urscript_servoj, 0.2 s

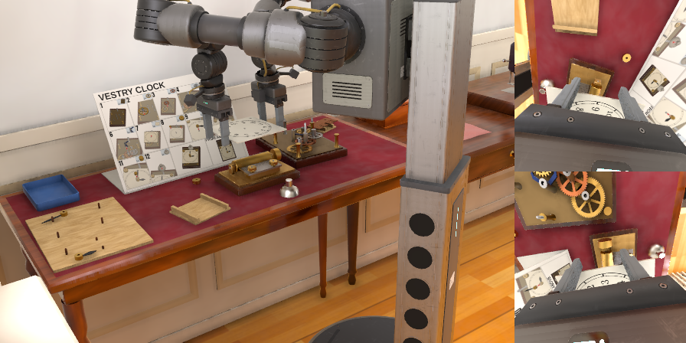R joints 100 7 -113 121 -70 0 134, 392 -88 148, -2 -6 -100, -92 40 -1, 70. L joints 97 13 -109 106 -71 3 69, 468 86 151, -2 -2 -100, 92 -40 -1, 70. Torso joints 767. Base. Camera -466 1426 738, 48 -79 -39, -87 -50 -5
servoj([1.7466, 0.1286, -1.9639, 2.1059, -1.2140, 0.0032, 2.3466]) # right
rq_move(93) # right
servoj([1.6934, 0.2206, -1.8944, 1.8519, -1.2313, 0.0473, 1.2080]) # left
rq_move(92) # left
set_torso([0.767])
set_base([0.000, 0.000, 0.0000])

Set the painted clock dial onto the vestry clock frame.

servoj([1.7463, 0.1305, -1.9536, 2.0936, -1.2003, 0.0004, 2.3436]) # right
servoj([1.6889, 0.2189, -1.8850, 1.8622, -1.2132, 0.0428, 1.2072]) # left
rq_move(93) # left
set_base([0.001, 0.000, -0.0066])
